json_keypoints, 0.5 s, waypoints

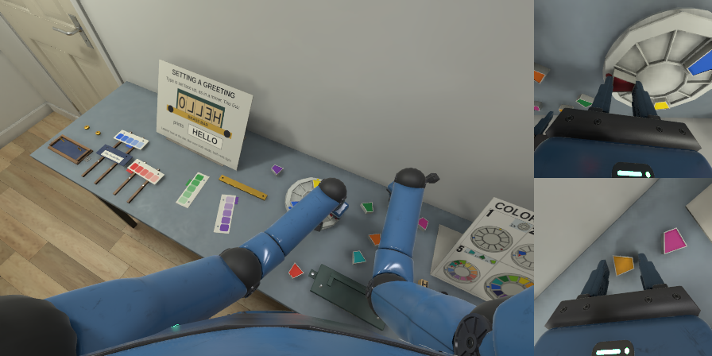R 521 -465 43, 19 -33 -92, -86 -51 0, 53. L 493 -219 43, 23 -22 -95, 69 73 0, 36. Base. Head 0 57. Camera 100 0 848, 54 0 -84, 0 -100 0
{"right": {"points": [497.8, -424.8, 154.2, 552.3, -446.2, 43.3, 489.8, -483.2, 43.5]}, "left": {"points": [465.0, -193.4, 157.3, 511.7, -199.1, 43.5, 473.4, -239.5, 43.4]}, "base": [0.0, 0.0, 0.000], "head": [0.000, 0.995]}

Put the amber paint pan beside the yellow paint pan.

{"right": {"points": [498.2, -424.6, 135.4, 540.8, -453.3, 24.6, 501.3, -476.2, 24.7]}, "left": {"points": [464.6, -193.5, 147.4, 507.9, -202.8, 33.6, 476.5, -236.0, 33.5]}, "head": [0.001, 0.996]}
